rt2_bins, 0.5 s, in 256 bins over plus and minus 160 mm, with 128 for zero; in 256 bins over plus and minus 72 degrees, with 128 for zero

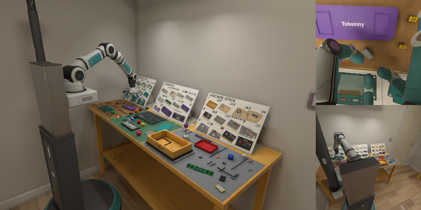R 681 164 904, 0 0 -100, 82 57 0, 32, tips 0 -24 133, 112 -36 130, 14 20 132, -14 20 132, -113 -36 129. Base. Camera -453 -1251 1465, 69 65 -31, 69 -72 1

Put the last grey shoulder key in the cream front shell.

0 127 127 104 128 128 128 203 128 128 128 128 128 128 128 128 128 128 128 128 128 128 128 128 128 128
